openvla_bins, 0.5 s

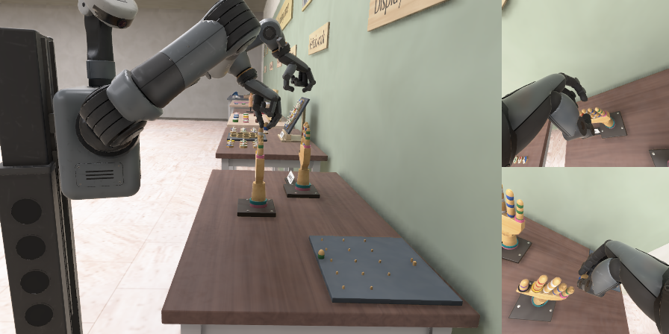R 48 -132 1107, -3 97 24, 97 9 -24, 6, tips 17 34 123, 24 56 125, 6 57 124, -14 43 56. L 161 -257 1247, -3 97 23, -95 5 -32, 14, tips 17 -25 107, 26 -68 110, 6 -44 75, -13 -40 67. Base. Camera 1156, 3 -97 -23

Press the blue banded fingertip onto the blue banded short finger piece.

115 134 148 128 128 128 0 128 128 128 128 128 128 128 128 128 128 128 128 128 128 128 128 128 128 38 128 128 128 128 128 128 128 128 128 128 128 128 128 128 128
